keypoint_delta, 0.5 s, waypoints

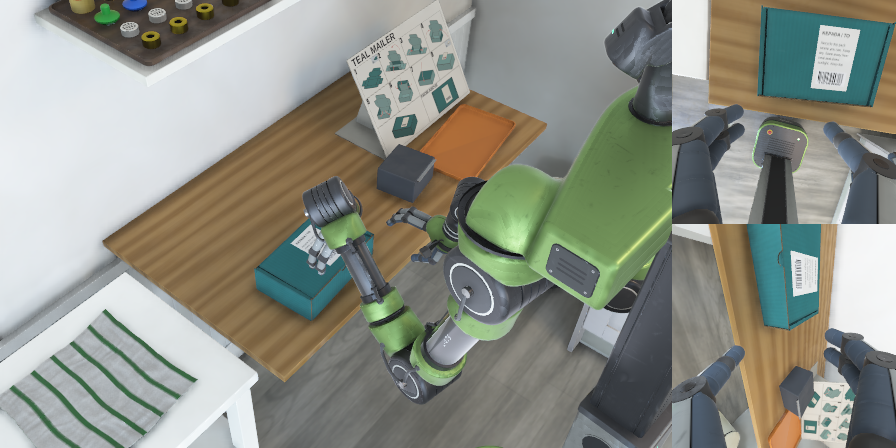R 158 1204 1147, -65 60 47, -49 -80 35, 89, tips 0 -53 146, 12 52 147, -12 52 147. L -7 1140 1051, -15 98 11, 58 0 82, 88, tips 0 54 145, 12 -52 147, -12 -52 147. Base. Camera 2221, 0 71 70, 100 0 0

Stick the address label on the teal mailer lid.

R500500501502505498497498502t500500500i500500500m500501500 L500499494503501503498500495t500501500i500499500m500499500 B500500500
